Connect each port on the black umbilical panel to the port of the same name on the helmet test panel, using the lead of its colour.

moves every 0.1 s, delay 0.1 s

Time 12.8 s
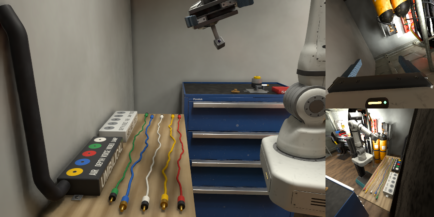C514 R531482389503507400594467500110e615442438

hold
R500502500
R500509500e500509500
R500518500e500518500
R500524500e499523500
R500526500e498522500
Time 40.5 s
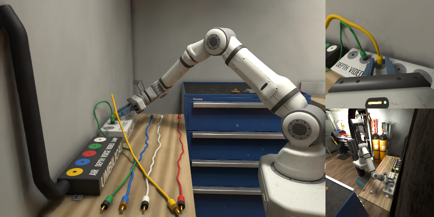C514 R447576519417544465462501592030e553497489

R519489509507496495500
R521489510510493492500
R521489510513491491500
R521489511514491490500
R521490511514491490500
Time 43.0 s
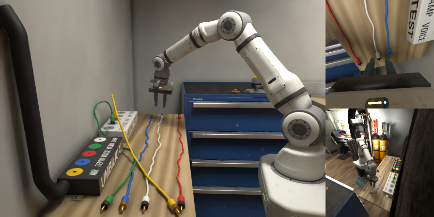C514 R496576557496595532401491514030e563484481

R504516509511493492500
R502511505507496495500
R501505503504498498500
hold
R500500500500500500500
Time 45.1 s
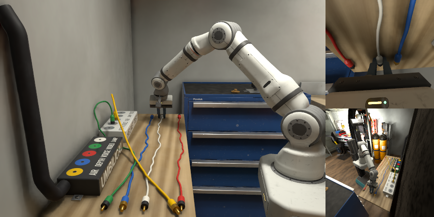C514 R498592566502589545400500505016e556492487

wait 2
R500495499499501501500
R499489499497502502500
R498480497494504505500
R497473495490507507500
R495468492488508508500
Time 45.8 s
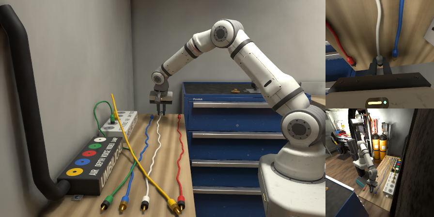C514 R497586565500592539401496509015e558491486

R493468490487508509500
R491470489486509510500
R489470488486509510500
R487472486486509510500
R485474485486509509500
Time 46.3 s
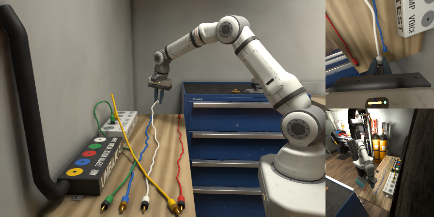C514 R492570559488598517405483527015e563487486

R484477484486509509500
R482480483486509510500
R481482483486509510500
R480484483487509510500
R479488483486509510500
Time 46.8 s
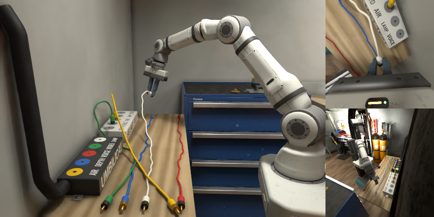C514 R483558550472596496415477548015e564487487

R478490482486509510500
R478493483486509510500
R477496484487509510500
R477498485487509510500
R477501486486509510500
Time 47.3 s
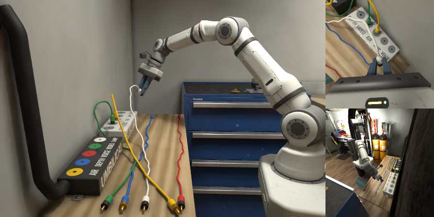C514 R471555541453586480429477566015e563488488

R477504487486509510500
R476506488486509510500
R476508489486509510500
R477510491487509510500
R478514494487509510500
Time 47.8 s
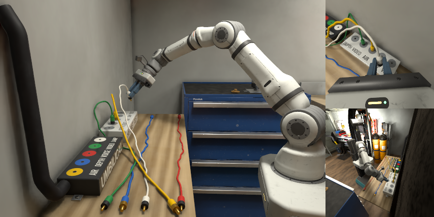C514 R458557535435569469445485582015e560491490

R479515495487509510500
R480517497487508509500
R482516499487508509500
R486514500490507507500
R491509501493505505500
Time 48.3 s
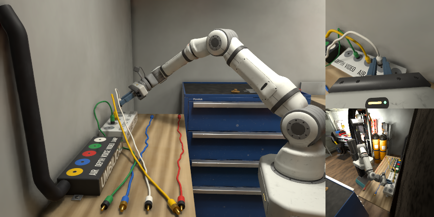C514 R448566533420549466460498591015e555498493

R496504500
hold
hold
hold
R501505500499500501500
R501510500499500502500
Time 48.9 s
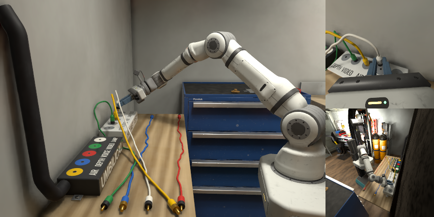C514 R446568533418545466462500593015e554500494

R500512500
R500509499
R500508499
R500508500
R500511500
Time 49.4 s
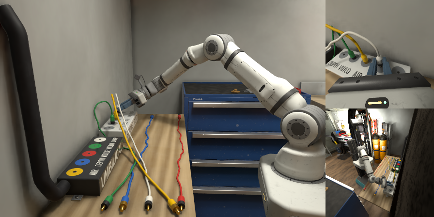C514 R446573533417544466462500593015e553503496

R500515500
R499520499500500498500
R499523499501500496500
R499523499
R499518499
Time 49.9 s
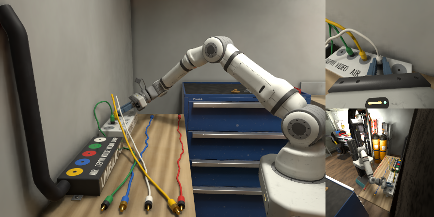C514 R446576533416543466462500593015e552505497

R499512499500500497500
R500505499499500498500
R500501500499500499500
R500499500
hold
